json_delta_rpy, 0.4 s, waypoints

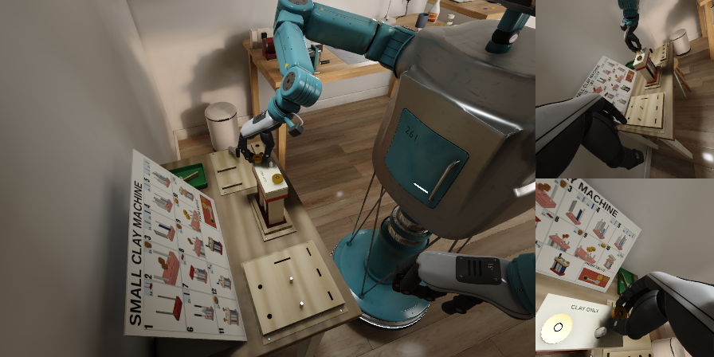R 514 -171 197, -1 1 -100, 86 -51 -1, 20, tips 16 29 124, 24 63 126, 6 64 125. L 400 280 253, 0 0 -100, -69 72 0, 35, tips 15 -12 125, 15 -81 126, 7 -43 74. Base. Camera 658 340 667, -22 -65 -72, -94 35 -3

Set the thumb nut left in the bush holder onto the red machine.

{"right": {"position": {"x": -1.1, "y": -1.3, "z": -1.1}, "rotation": {"roll": -0.6, "pitch": -0.5, "yaw": -55.7}, "grip": 0.05, "thumb": {"thumb_x": 2.0, "thumb_y": 15.3, "thumb_z": -4.5}, "index": {"index_x": -3.0, "index_y": -10.1, "index_z": -4.0}, "middle": {"middle_x": -0.7, "middle_y": -7.3, "middle_z": -2.6}}, "left": {"position": {"x": 0.3, "y": -0.3, "z": -0.2}, "thumb": {"thumb_x": 0.2, "thumb_y": 0.0, "thumb_z": 0.0}, "index": {"index_x": 0.0, "index_y": -0.2, "index_z": 0.0}, "middle": {"middle_x": 0.0, "middle_y": 0.1, "middle_z": 0.0}}, "base": {"forward": -0.1, "left": 0.1, "turn_left": 0.0}}
